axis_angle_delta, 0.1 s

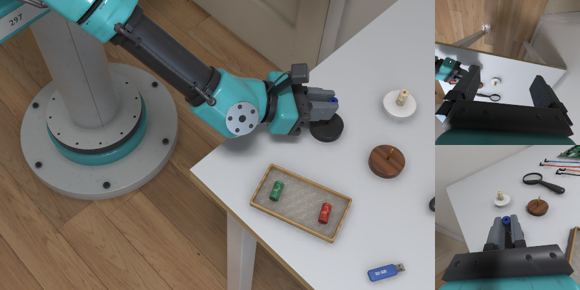R 792 61 77, 57 77 -29, 80 -60 0, 15. L 618 229 259, 0 0 -100, 0 100 0, 94. Camera 1061 -448 860, -38 36 -86, 71 71 -2

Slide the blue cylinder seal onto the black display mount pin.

right position: 0.0 0.1 -0.2; gripper: 0.0
